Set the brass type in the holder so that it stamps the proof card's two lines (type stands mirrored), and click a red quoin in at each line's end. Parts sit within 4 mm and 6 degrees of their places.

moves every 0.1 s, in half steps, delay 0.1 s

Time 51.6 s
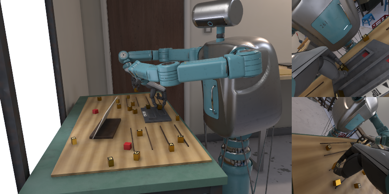C514 R478578647498600502566502425009t515529624i515561625m507545563e529528667 L511585564502600497401502489011t516471624i515435626m507455563e519536506

R528498383503458503500e478494478 L493464464500490500500t500506500i500494500m500500502e490470453
R528498381503458503500e468496469 L488466439502484501500t500509500i500491500m500501505e489480425
R528500381503458503500e462500460 L481478410502476501500t500508501i500492500m499500506e491492392
R526500382501458504500e457500452 L475488389500472500500m499500506e500496376
R528500383501458504500e455500443 L474494378500468500500m500500505e512500373
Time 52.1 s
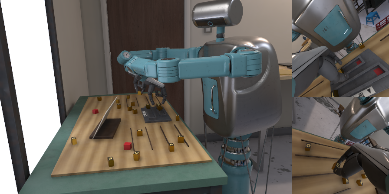C514 R486577613493600504591508458009t515529624i515561625m507545563e520527658 L507578549502600498403501474025t515481624i515426625m506455568e517530484

R528500383501460504500e453498432 L474498378500468500500t500501500m500501504e523500379
R528500383501460504500e453498424 L476500379500468500500m500501503e532500388
R526500387501460504500e456498416 L474500378500468500500e538500397
R525500397501462504500e461498418 L474500378500470500500e543500407
R522502413501468504500e472498426 L476500379500470500500e546500418
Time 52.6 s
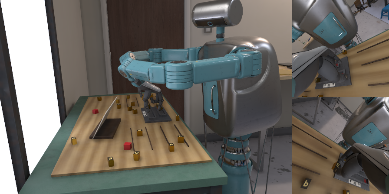C514 R493577582487599502599513495009t515529624i515561625m507545563e508527637 L501577516501600500415501447027t515482624i515424625m506456574e527530454

R514504437499478504500 L476500379498468499500e547498427
R508508463497488501500 L474500378498468499500e548496436
R504508482498494499500 L474502380499468502500e543498445
R501504492500496500500 L474500380499470502500e540496454
R501502496 L476500379498470499500e535496465
